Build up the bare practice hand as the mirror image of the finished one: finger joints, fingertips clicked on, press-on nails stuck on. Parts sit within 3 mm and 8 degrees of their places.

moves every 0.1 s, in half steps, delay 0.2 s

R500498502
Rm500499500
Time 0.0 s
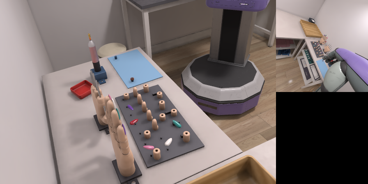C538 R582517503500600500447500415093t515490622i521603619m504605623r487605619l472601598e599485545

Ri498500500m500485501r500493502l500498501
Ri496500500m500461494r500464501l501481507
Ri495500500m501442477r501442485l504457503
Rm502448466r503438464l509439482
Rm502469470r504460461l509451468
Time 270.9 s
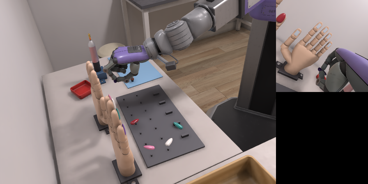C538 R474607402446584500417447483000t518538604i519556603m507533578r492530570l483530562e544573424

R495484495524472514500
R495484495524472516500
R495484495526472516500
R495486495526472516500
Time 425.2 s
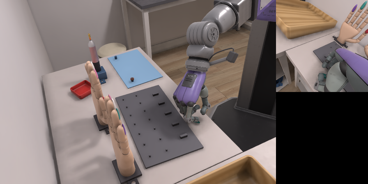C538 R534626375524596488429509430004t517531604i518565605m506536587r492531578l482533570e558571419

R500496502
R497484506500502502500t500496500i499503500
R492466513502506502500i499504500
R484444528505510505500
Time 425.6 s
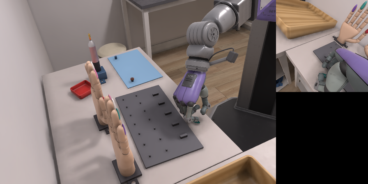C538 R534626375524596488429509430004t517531604i518565605m506536587r492531578l482533570e558571419

R474428541507514509500
R464416553508516511500
R459410559508518511500
R456406562508518511500
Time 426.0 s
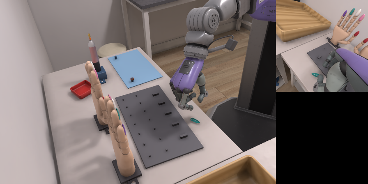C538 R531616380520597489424508435010t517527604i517568605m506536587r492531578l482533570e559563422

R456408564510518512500
R456408564510520512500
R456408564510520512500
R459412557508518511500
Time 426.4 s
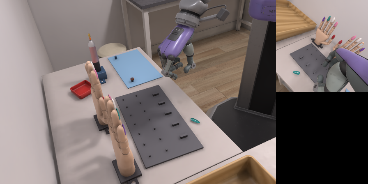C538 R522598392511599493416506445010t517527604i517568605m506536587r492531578l482533570e558548429

R467422548508516511500
R477438531507512509500
R487456518505508505500
R495476507
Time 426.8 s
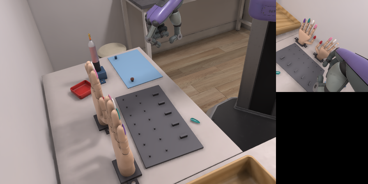C538 R513580404503600498410501457010t517527604i517568605m506536587r492531578l482533570e556534434

hold
R500498500
hold
hold
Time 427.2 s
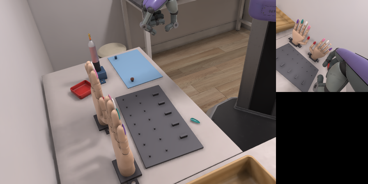C538 R511574406501600500408501460010t517527604i517568605m506536587r492531578l482533570e556529434

R505502495498496500500t500504500i500497500
R508510485498494498500t500502499i500499499m500500499
R514532474497488495500t500503499i500498499m500499497r500499497l501499498
R519556464495482491500t500501500i500498500m499500500r499500500l501500500
R525580457492478489500t500499500i500498500m500499500r500500499
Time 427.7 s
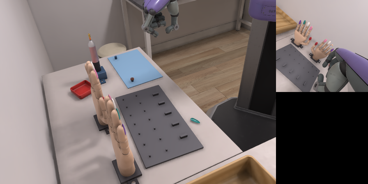C538 R513576404502600499409501458007t517530604i518567605m506536586r492531578l482533570e556530433

R527594452490474488500t500500499i500498500m500499498r500500497l501500498
R527600452490472488500t500501500m500500501r500500501l500500501
R527604452492472487500i500498500m500501500r499500500l500500501
R529604452492472487500t500500501i500499500m500501502r500500502
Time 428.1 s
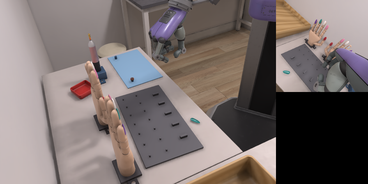C538 R518593395509599495418505443005t517530603i518565605m506535585r492531576l482532569e555541431

R529604452490472486500t500501500i500498500r500500499
R527596457490474488500i500501500r500501500
R524584463492478489500
R520564473493482491500i500501500
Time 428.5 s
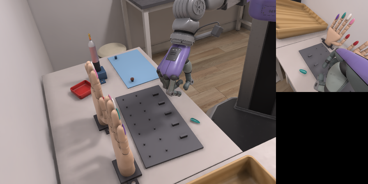C538 R524614385520598492431508428003t517531604i518563605m506536586r491531578l482532570e552559426

R515542482497488493500t500499500
R507520491498494498500r500499500
hold
hold
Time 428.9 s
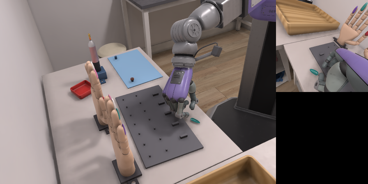C538 R528626379526596492440509420004t517532604i518565605m506536586r491532578l482532570e549571423

hold
R509506495
R516516488
R516520488
R511520494500502500500
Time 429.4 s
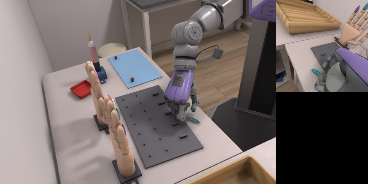C538 R529628378526596491440509420004t517531604i518565605m506536586r491531578l482532570e549572422

R506518499
R502514500
R500510500
R500508500
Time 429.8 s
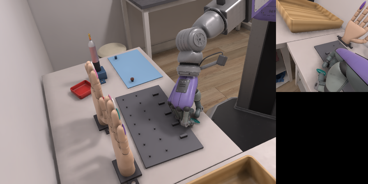C538 R531632377526596491440509421004t517531604i518565605m506536586r491531578l482532570e551576420

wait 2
Rt500501501i499500502
Rt500505500i500497501
hold
Rt500504500i500497501
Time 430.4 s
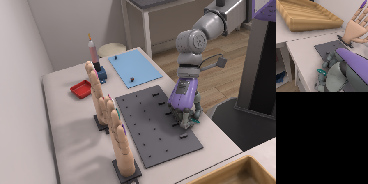C538 R531633377526596491440509421004t517531604i518563603m506536586r491531578l482532570e551577420

Rt500503500i500497500
Ri500497500
Rt500501500i500501501
Rt500500499i500499500m500500499r500500499
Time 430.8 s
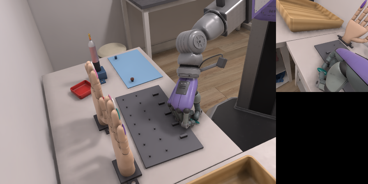C538 R531633377526596491440509421000t517536604i519559603m506536586r491531578l482532570e551577420

Rt501502498i501497499m500498496r500499496l501500497
Rt501503498i501496498l502499496
Rt501505498i501495498m500498496r500499496
Rt500505498m500498496r500499496l502500496
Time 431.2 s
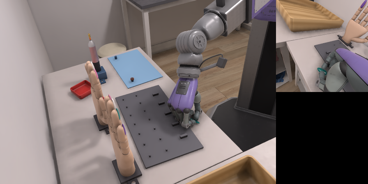C538 R531633377526596491440509421000t518536603i519558603m506536585r491531577l482532569e551577420

Rm500498496r500499496l501500496
Rm500499496r500499496
Rt500506497i500496499m500499496r500499496l501499496
Rm500499496r500499496l501500496
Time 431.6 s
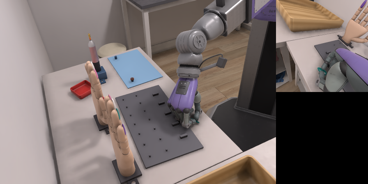C538 R531633377526596491440509421000t518537604i520555602m506533580r492530573l483531564e551577420

Rm500499496r500499496
Rm500499496r500499496l500500497
R500502502t500503498r500500496
Rt500503499i500498500m500500497
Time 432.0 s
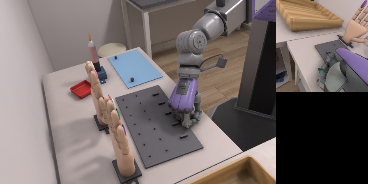C538 R531633377526596491440509421000t518539603i520554602m507532575r492528569l484531559e551577420

R500500502t500502499i500499500m500501499l500500501
Rm500501500r500501499l500500502
R500496502m500501502l500500503
R500494500t500501500m500501503r500501500l501500504
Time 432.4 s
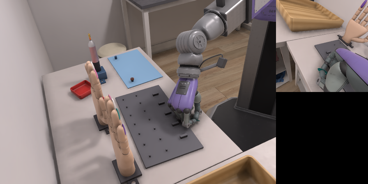C538 R531633377526596491440509421000t518539603i520554602m507532572r492528566l483531557e551577420

R500492500i500499500m500501503r500501501
R500492500m500501503r500500502l501500504
R500488502t500503499m500501503
R500484502i500498499
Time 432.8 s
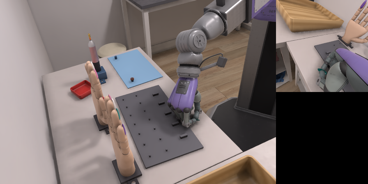C538 R531632377526596491440509421000t518539604i519555603m507533574r492529567l483531560e551576420

R500486502
hold
hold
hold
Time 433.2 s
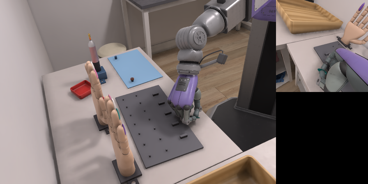C538 R531630377526596491440509421000t517539604i519555603m507534577r492529570l483530562e551574420

R500492500503502496500
R496486499505504493500
R488484496510508489500m500500501r499501500l500501502
R483484493515514484500
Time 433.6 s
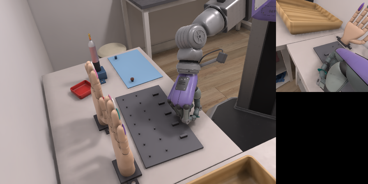C538 R531629377527596492439511421000t517539604i519555603m507534577r492529570l483530562e551574420

R477484489519516481500
R473484488524518477500
R470484487524520477500
R470484487524522475500
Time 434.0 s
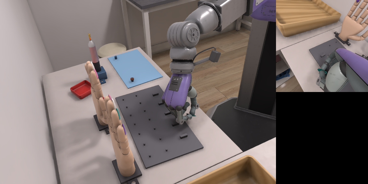C538 R528626375538592499434527430000t517539604i519554603m507534578r491530571l483531563e545569414

R470486487524520475500
R470488487524520475500
R468488487524520477500
R468488487524520477500
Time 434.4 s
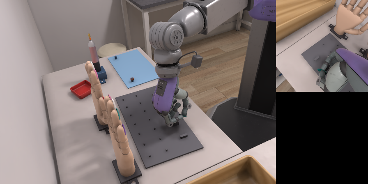C538 R522623373554584508432549446000t517539604i519554603m507534578r491530571l483531563e533565404

R468492487524518475500
R468494487524518475500
R468496487524520475500
R469500489522520477500
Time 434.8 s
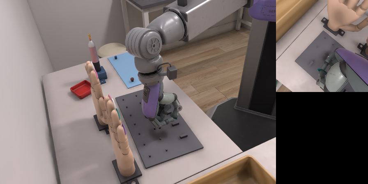C538 R516621370569571513435568466000t517539604i519554603m507534578r491530571l483531563e520564394

R473506492519518479500
R479510495517514482500
R486514496514510488500
R494514499507506493500
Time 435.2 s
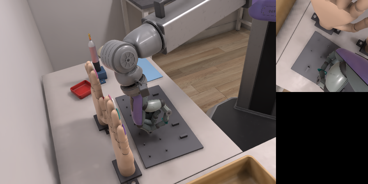C538 R510621368581558512444582486000t517539604i519554603m507534578r491530571l483531563e506566385

R500510502503504496500
R502502502
hold
hold
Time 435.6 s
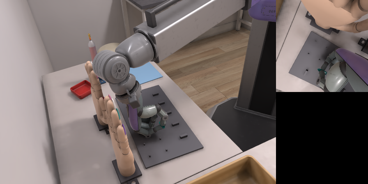C538 R509623367584553511448585492000t517539604i519554603m507534578r491530571l483531563e501570383

hold
Rt501502499i500499500r500500499
Rt500499500i500499500r500500499l500500499
R500494502i500501500r500500499l500500499
R500492502t500499500r499500500l500500501
R502492502t500499500i500502500r500500501l500500501
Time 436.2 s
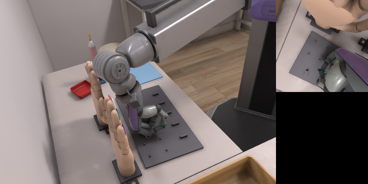C538 R509623367584553511448585492000t518539604i519555603m507534578r492530571l483531563e501570383

R502490500t500498500
R502484500t500494500i499505501
R500480502t500493500i499508502m500501503r500500503l500501502
R502484502t500495500m500501505r500501503
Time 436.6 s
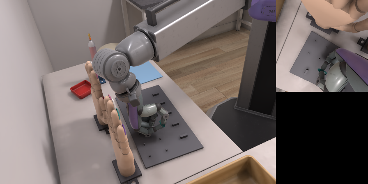C538 R509622367584553511448585492000t517537604i519556603m507534578r491530572l482531563e501569383

Rt500499500i499504501m500501506r500501503l500501502
Rm500501505r500501504l500501505
hold
Rm499501502l500500505
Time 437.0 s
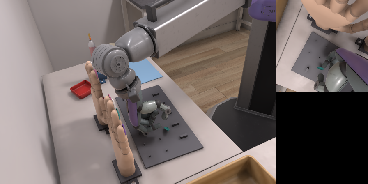C538 R509619367584553511448585492004t517531604i518564605m507535583r492531575l482532565e501567383

Rm499501502
hold
hold
hold
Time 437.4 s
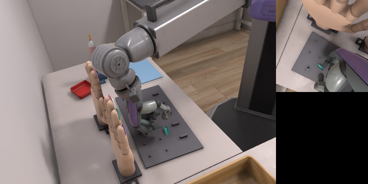C538 R509619367584553511448585492003t517531604i518564605m506536586r491531578l482532570e501567383

hold
hold
hold
hold
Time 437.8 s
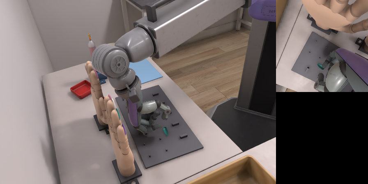C538 R509620367584553511448585492004t517531604i518564605m506536587r492531578l482532570e501567383

hold
hold
hold
hold
